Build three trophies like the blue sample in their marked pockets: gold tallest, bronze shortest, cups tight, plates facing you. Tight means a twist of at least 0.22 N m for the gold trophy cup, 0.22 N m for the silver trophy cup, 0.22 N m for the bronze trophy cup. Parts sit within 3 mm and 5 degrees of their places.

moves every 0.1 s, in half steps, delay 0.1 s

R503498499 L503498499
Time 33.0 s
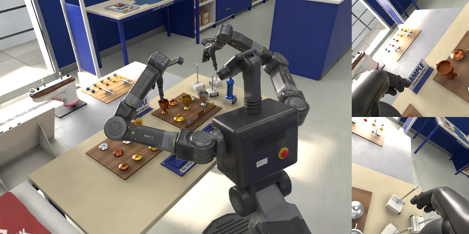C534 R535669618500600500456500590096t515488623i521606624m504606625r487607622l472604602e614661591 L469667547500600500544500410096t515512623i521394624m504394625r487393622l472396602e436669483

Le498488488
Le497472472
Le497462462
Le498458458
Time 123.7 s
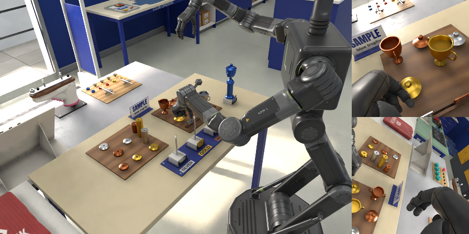C534 R507634636500600500419500441069t515505624i523589626m507588626r490540566l479539560e591625647 L503710560534593516572485432012t515472624i515434625m507456574r490459566l478461559e545667469

L502530494
L504536495500498500500
L503528497t500496500i500504500
L502516496
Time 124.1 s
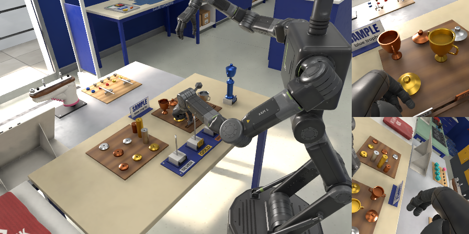C534 R507634637500600500419500441069t515505624i523589626m507588626r490540566l479539560e591625647 L503715560534592516572485433006t515468624i515437625m507456574r490459566l478461559e547669469

L502506496t500497500i500504500
Lt500497500i500504500
Lt500497500i500504500
Lt500496500i501504500
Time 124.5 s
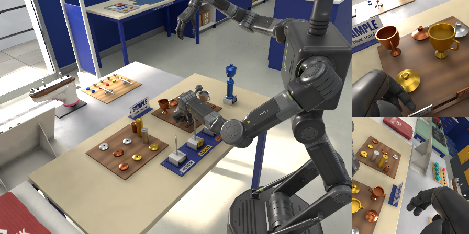C534 R507634636500600500419500441069t515505624i523589626m507588626r490540566l479539560e591625647 L503717559534593516572485433000t515464624i516441625m507456574r490459566l478461559e548670469

Lt500496500i501504500
Lt500496500i501504500
Lt500496500i500504500
Lt500498499i500503499
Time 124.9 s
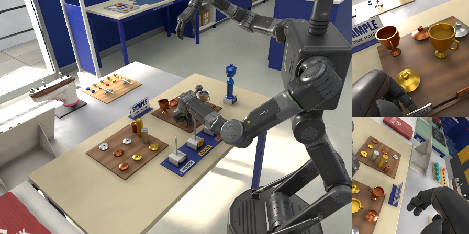C534 R507634636500600500419500441069t515505624i523589626m507588626r490540566l479539560e591625647 L503717559534593516572485433000t515461624i517445626m507456574r490459566l478461559e548670469

Lt501494497i501507497m500500497r500500497l500500498
Li501506497l501500497
L503494499t500492498i501507498m500500497r500500497
L503486499t500492498m500500497r500500497l501499497
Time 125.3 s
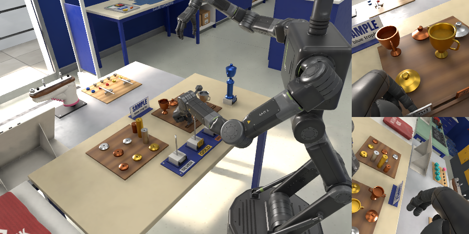C534 R507634636500600500419500441069t515505624i523589626m507588626r490540566l479539560e591625647 L503717559534593516572485433000t515460624i516446625m507456572r490459564l478461558e548670469

L501478498m500500497e491490496
L500470496m500500497r500500497l500500498e490488493
L499460482502498501500m500500497r500500497l500500498e491490481
L498448464
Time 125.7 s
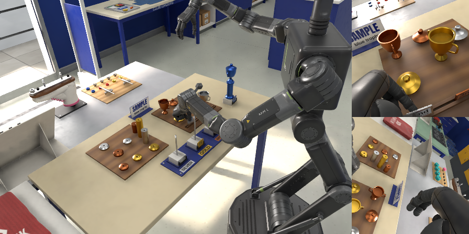C534 R507634636500600500419500441069t515505624i523589626m507588626r490540566l479539560e591625647 L504714559534593516572485433000t515459624i516446626m507456568r490459561l479460555e546668468

L493446430503498503500i501508497m500500497r500499498l500499498
L489444399505500504500
L486444381505498504500
L487442379505498504500
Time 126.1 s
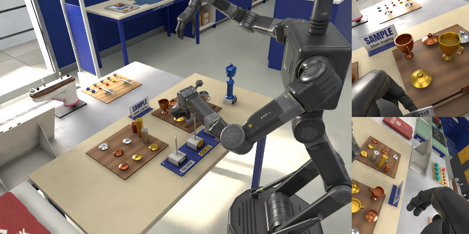C534 R507634637500600500419500441069t515505624i523589626m507588626r490540566l479539560e591625647 L502703547532593519574488434000t515459624i516446626m507456565r490459558l478459552e546667455

L487444379505498504500
L486444381503500503500
L486444381503500503500
L487444379505500504500
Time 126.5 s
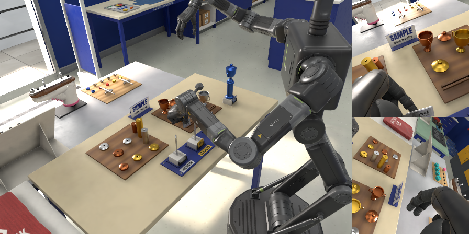C534 R507634636500600500419500441069t515505624i523589626m507588626r490540566l479539560e591625647 L498692522528593522575493434000t515459624i516446626m507456564r490459558l478459552e549663434

L486454374505498504500
L485468378505498504500e538468421
L489512404506498502500
L492554431
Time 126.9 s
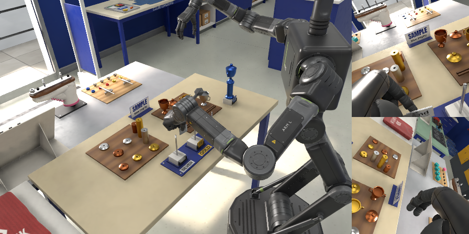C534 R507634636500600500419500441069t515505624i523589626m507588626r490540566l479539560e591625647 L495683497524594525576498435000t515459624i516446626m507456564r490459558l478459552e556657417

L498588464
L499596487
L503588499
L503568499
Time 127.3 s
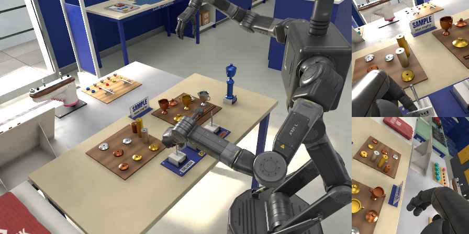C534 R507634636500600500419500441069t515505624i523589626m507588626r490540566l479539560e591625647 L493698488524593527576499435000t515459624i516446626m507456564r490459558l478459552e562661413

L503538499499500502500
L503514499
hold
hold
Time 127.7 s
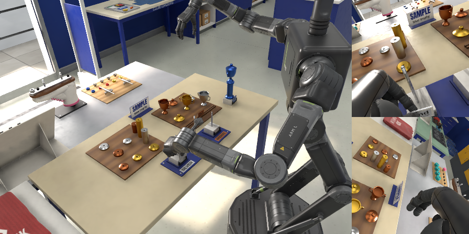C534 R507634636500600500419500441069t515505624i523589626m507588626r490540566l479539560e591625647 L493707488524593527576499435000t515459624i516446626m507456564r490459558l478459552e564664415

hold
L502498496508500501500
L500500496517500501500
L501502494522500501500
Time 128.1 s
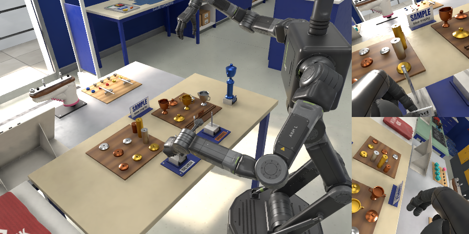C534 R507634636500600500419500441069t515505624i523589626m507588626r490540566l479539560e591625647 L493708488523593530576502435000t515459624i516446626m507456564r490459558l478459552e564664414

L502504494519500502500
L502506496513500501500
L500508500t502493498m500499500r500499499
L496506505
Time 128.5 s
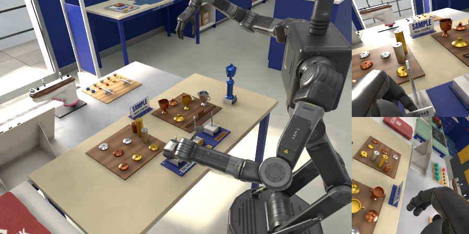C534 R507634636500600500419500441069t515505624i523589626m507588626r490540566l479539560e591625647 L493709488523589540576509436000t515459624i516446626m507456564r490459558l478459552e567667414

L495502507
L496502505
L497504501
L501504498
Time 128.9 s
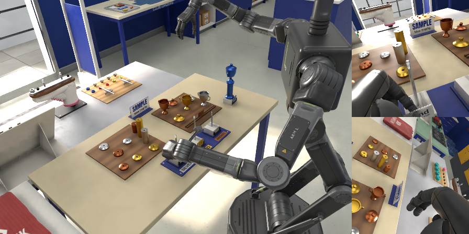C534 R507634636500600500419500441069t515505624i523589626m507588626r490540566l479539560e591625647 L492710489523589540576509436000t516459624i516446625m507455564r490458557l478459552e567667416

L500502496
L500504496497500501500
L502506501495500502500
L503508503493500501500
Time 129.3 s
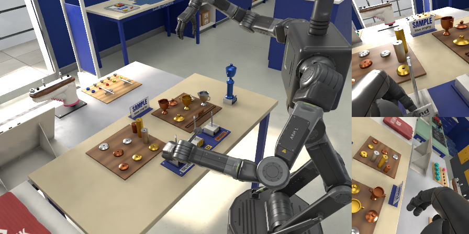C534 R507634636500600500419500441069t515505624i523589626m507588626r490540566l479539560e591625647 L492711488523589539576509436000t516459624i516446625m507455564r490458557l478459552e566668416

L503508503493500501500
L504508502490500502500
L501498498502500501500
hold
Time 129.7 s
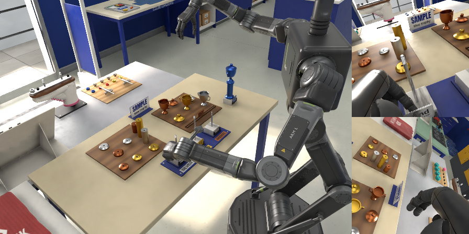C534 R508634636500600500419500441069t515505624i523589626m507588626r490540566l479539560e591625647 L492713489522591534576506435000t516460624i516447625m507455564r490458557l478459552e566667417

hold
hold
hold
hold
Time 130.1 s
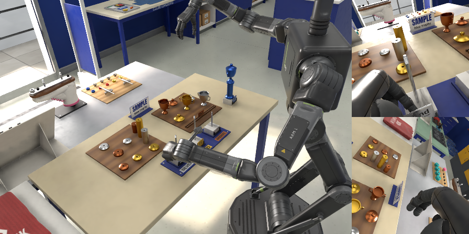C534 R507634636500600500419500441069t515505624i523589626m507588626r490540566l479539560e591625647 L492712489522590537576508436000t516460624i516447625m507455564r490458557l478459552e566668417

L503494499
L503490499t499493498
L501478498
L501468498
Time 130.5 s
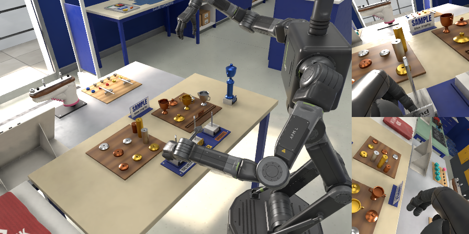C534 R507634636500600500419500441069t515505624i523589626m507588626r490540566l479539560e591625647 L492711489522590537576508436000t515460625i516447625m507455564r490458557l478459552e566667416

L501474498
L503488499
Lt501492498i501507498
hold
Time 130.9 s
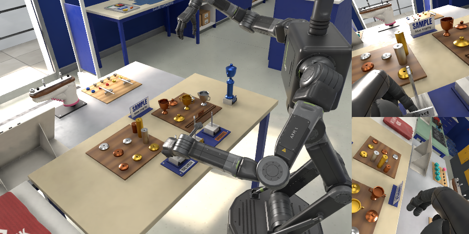C534 R507634636500600500419500441069t515505624i523589626m507588626r490540566l479539560e591625647 L492707489522590537576508436000t515460625i516447625m507455564r490458557l478459552e566666415

hold
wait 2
L503500499
hold
hold
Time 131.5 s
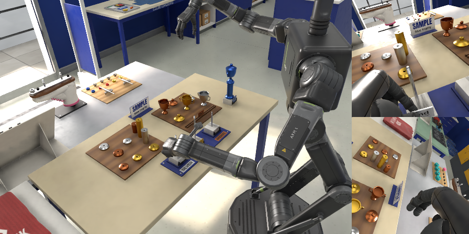C534 R507634636500600500419500441069t515505624i523589626m507588626r490540566l479539560e591625647 L492707489522590537576508436000t515459625i516446626m507455564r490458557l478459552e566666415

hold
L503498497501498498500
L507500494503492497500
L510502491508486497500
L511504489509484495500
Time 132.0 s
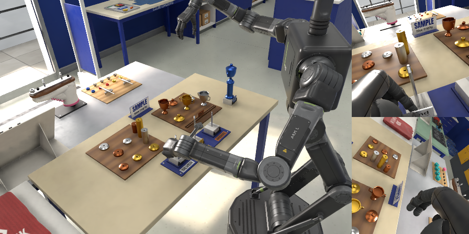C534 R507634636500600500419500441069t515505624i523589626m507588626r490540566l479539560e591625647 L493708488522589539579508439000t515459625i516446626m507455564r490458557l478459552e567666415

L508504491507488494500
L504506495503494497500
L500508500
L496504505
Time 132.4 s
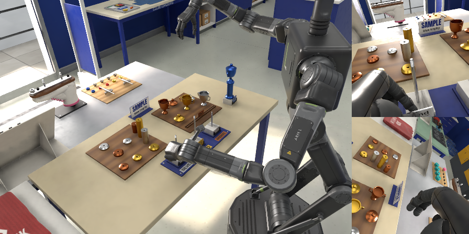C534 R507634636500600500419500441069t515505624i523589626m507588626r490540566l479539560e591625647 L494709487522587544583508445000t515459625i516446626m507455564r490458557l478459552e570667413

L495502507
L497504503
L500504500
L499502497
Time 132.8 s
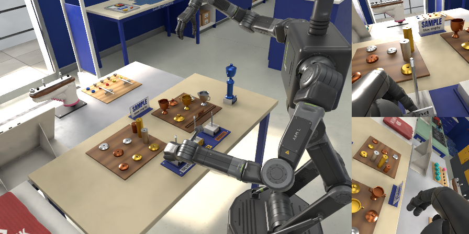C534 R507634636500600500419500441069t515505624i523589626m507588626r490540566l479539560e591625647 L493710488522587544583508445000t515459625i516446626m507455564r490458557l478459552e569668414

L500502496
L501504498497500501500
L504508502495500502500
L503508503492500503500
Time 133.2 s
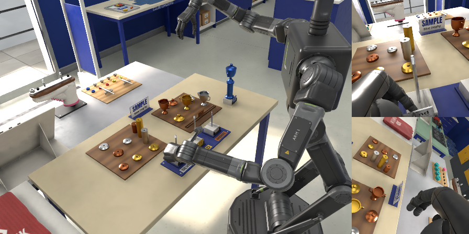C534 R507634636500600500419500441069t515505624i523589626m507588626r490540566l479539560e591625647 L492712488521588543583507445000t515459625i516446626m507455564r490458557l478459552e569668414

L504508502490500502500
L505508504488500502500
L505508504488500502500
L503506503491498501500
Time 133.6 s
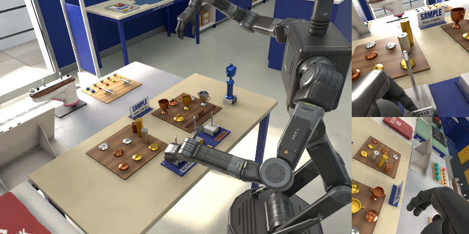C534 R507634636500600500419500441069t515505624i523589626m507588626r490540566l479539560e591625647 L493714489520591537583504444000t515459625i516446626m507455564r490458557l478459552e569668415

L503506499494498499500
L501498498502500501500
L502498496504502500500
hold
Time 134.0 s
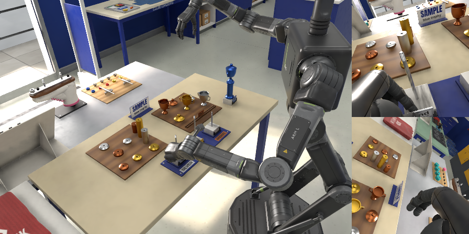C534 R507634636500600500419500441069t515505624i523589626m507588626r490540566l479539560e591625647 L493714489519592535583504444000t515460625i516447626m507455564r490458557l478459552e568668415

hold
hold
hold
Lt502494498i501505498
L503498499503500499500t500498499i500502499
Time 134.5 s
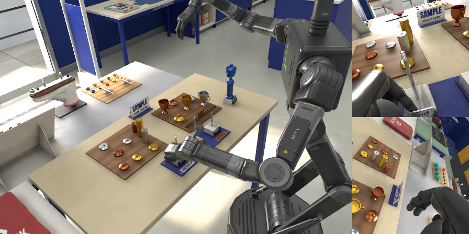C534 R507634636500600500419500441069t515505624i523589626m507588626r490540566l479539560e591625647 L493714489520591536583504444000t515460625i516447626m507455564r490458557l478459552e568668415

Lt500501500i500499500
Lt500502500i500499500
L501498498t500502500i500498500
Lt500502500i500497500
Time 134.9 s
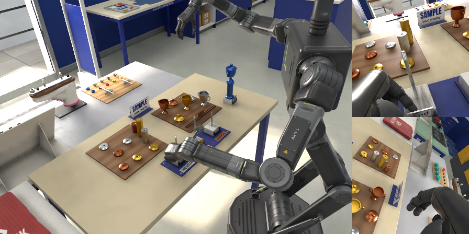C534 R507634636500600500419500441069t515505624i523589626m507588626r490540566l479539560e591625647 L493714489520591537583504444000t515461625i516445626m507455564r490458557l478459552e568668415

Lt500505500i499495500m500500501r500501501l500500501
Lt500504500m500501505r500501502
Lm500500504r500501506l500501505
Lm499501507
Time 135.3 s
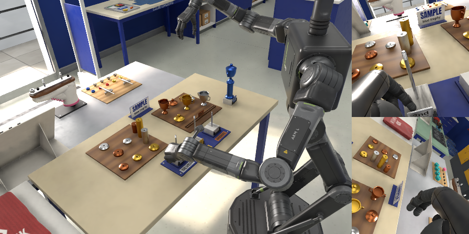C534 R507634636500600500419500441069t515505624i523589626m507588626r490540566l479539560e591625647 L493714489520591537583504444002t514466625i516441626m507456567r490459559l478459553e568668415

Lt501500500
Lr500500502l500500502
Lm500500502r500500502
Ll501500502
Lr500500502
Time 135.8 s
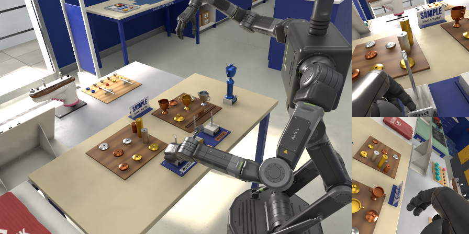C534 R507634636500600500419500441069t515505624i523589626m507588626r490540566l479539560e591625647 L493714489520591537583504444003t515466625i516440626m506457574r490459565l479460559e568668415

L503496499
L503492499r500501501
L503484499i500501500l500501500
L501464498
L501442498
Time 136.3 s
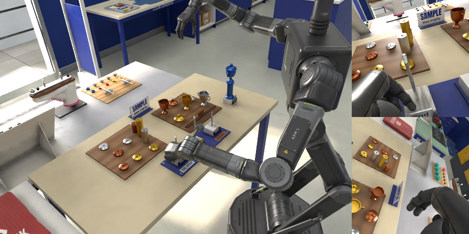C534 R507634636500600500419500441069t515505624i523589626m507588626r490540566l479539560e591625647 L493712489520591537583504444003t515466625i516441626m506457574r490460566l479461559e568667415

L501416498
L503400503
L507394514
L511400531t500501500i500498500
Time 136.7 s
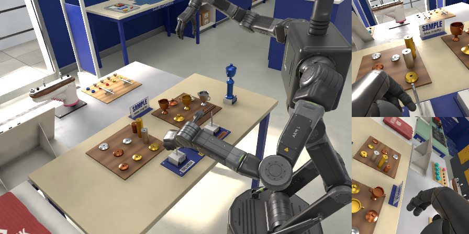C534 R507634636500600500419500441069t515505624i523589626m507588626r490540566l479539560e591625647 L493695489520591536583504444002t515466625i516441626m506457574r490460566l479461559e566662412

L519416562498502499500t500506500i500493500
L528434592497504501500
L536458615497506501500i499495500
L536474624497506501500
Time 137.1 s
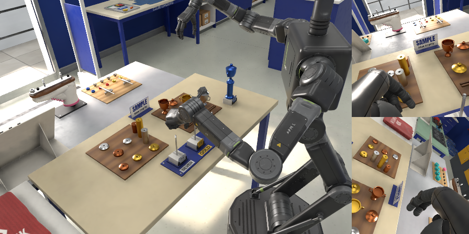C534 R507634636500600500419500441069t515505624i523589626m507588626r490540566l479539560e591625647 L497679504520591535582504443010t515471625i516435626m506456574r490460566l479461559e559659415

L537484627496504498500
L538484625497504501500
L539484623497504501500
L539484623497506501500
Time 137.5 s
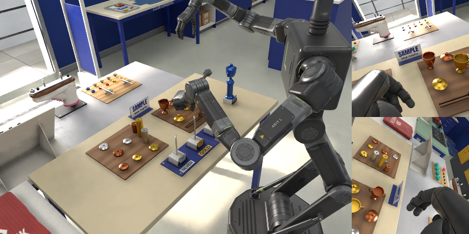C534 R507634637500600500419500441069t515505624i523589626m507588626r490540566l479539560e591625647 L505676530521592532580502440011t515472625i515435626m506456574r490460566l479461559e549662433

L539484623497506501500
L539486623497504501500
L537492622497504501500
L536502620497504501500
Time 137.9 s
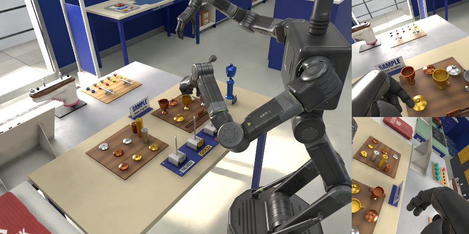C534 R507634637500600500419500441069t515505624i523589626m507588626r490540566l479539560e591625647 L513673556523593529578501437011t515472625i515435626m506456574r490460566l479461559e542662455

L532532598
L525562574499502502500e515514556
L514586539
L507596514
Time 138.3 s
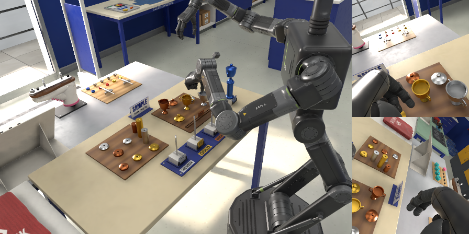C534 R508634637500600500419500441069t515505624i523589626m507588626r490540566l479539560e591625647 L518682576523594526576500435011t515472625i515435626m506456574r490460566l479461559e543663473

L503604499
L500600496
L502588496
L502566496
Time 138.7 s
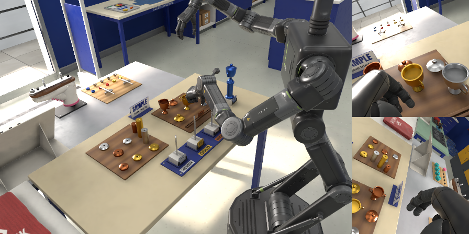C534 R507634636500600500419500441069t515505624i523589626m507588626r490540566l479539560e591625647 L519703577523594527576500435011t515472625i515435626m506456574r490460566l479461559e549670473

L501536498
hold
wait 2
L502498496
hold
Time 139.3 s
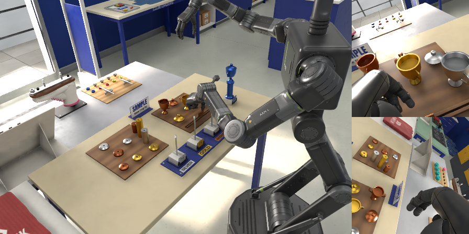C534 R507634636500600500419500441069t515505624i523589626m507588626r490540566l479539560e591625647 L519710577522594527576500435011t515472625i515435626m506456574r490460566l479461559e551673473

L502498496
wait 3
L502512496500502500500t500497500i500502500
L502528496t500493498i501506498m500500499r500499499l500499499
L502534496t500496500i500503500m500500501r499500500l500499500
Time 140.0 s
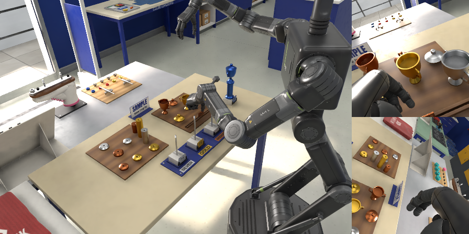C534 R507634636500600500419500441069t515505624i523589626m507588626r490540566l479539560e591625647 L519712576523594527576500435010t515470625i515436626m506456574r490460566l479461559e552673472

L503526497t500497499i500502499m500500501
L503516499t500495499i500504499m500500498r500500498l500500499
L501508498t500497500i500503500m500500499r501500500l500501501
Li500501501m500500501r500500501
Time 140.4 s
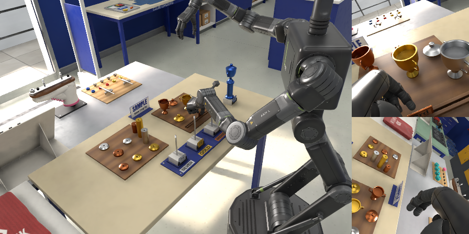C534 R507634636500600500419500441069t515505624i523589626m507588626r490540566l479539560e591625647 L519717576523594526576500435001t515464623i516441624m506456573r490460565l478460559e553675473

Lt500499501i500501501m500500502
Lt500497500i501503500m500500501
Lt500496500i501504500
Lt499496500i500504500
